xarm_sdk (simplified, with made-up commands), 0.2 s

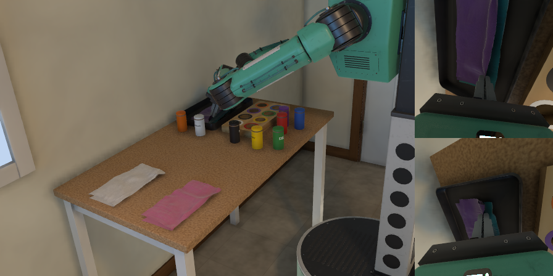R 699 -67 44, 41 0 -91, -91 -2 -41, 2. L 683 101 42, 41 1 -91, -91 -1 -41, 2. Base. Camera -415 1531 779, 57 -70 -43, -80 -60 -8
right.set_servo_cartesian([698.5, -66.9, 44.3, -156.1, -0.2, -89.1])
right.set_gripper_position(15)
left.set_servo_cartesian([683.5, 101.2, 41.6, -156.0, 0.3, -89.0])
left.set_gripper_position(14)
base.move(0.0, 0.0, 0.0)

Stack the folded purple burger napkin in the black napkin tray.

right.set_servo_cartesian([691.3, -66.9, 40.2, -155.4, 0.0, -89.1])
right.set_gripper_position(0)
left.set_servo_cartesian([676.2, 101.2, 36.5, -155.3, 0.3, -89.2])
left.set_gripper_position(0)
